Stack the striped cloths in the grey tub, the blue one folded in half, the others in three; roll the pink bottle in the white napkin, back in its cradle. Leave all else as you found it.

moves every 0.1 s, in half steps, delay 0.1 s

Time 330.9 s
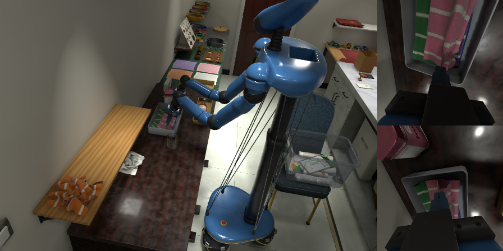C535 R491794728473596505595527485002e580749694 L481794664473596504595527484002e555747608

R510538497498500494500 L510538500499500493500
R509536498499500493500 L509534498499500493500
R507528499 L507528497
R504520499500500497500 L506520498500500497500
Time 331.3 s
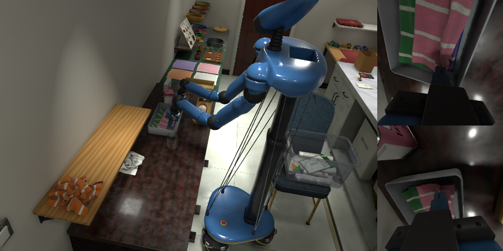C535 R494801728478597504596522485002e580749694 L483801664478597503596522484002e555747608

R504512499 L504512499
R502502499
hold
hold
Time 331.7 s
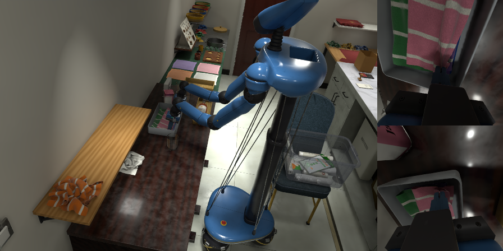C535 R494804728479598504597521485002e580749694 L484804664479598504596521484002e555747608

hold
R491482502500500503500 L490482500500500503500
R480464503499500506500 L478464502501500504500
R471452505501502507500 L471452505501500507500
R468448505501502507500 L468448505502500509500
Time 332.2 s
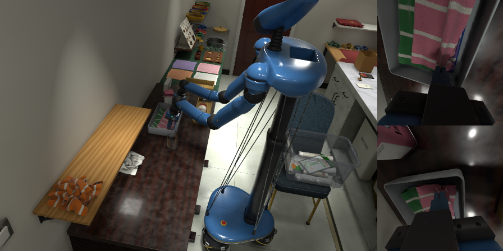C535 R492800728477597504596523485002e579749695 L481800664477597504596523484002e554746608

R465446505500500510500 L465446505502500509500
R463446504500498510500 L463446504500500510500
R459446507502500509500 L461448506500500510500
R458450508501500507500 L458450508502500509500
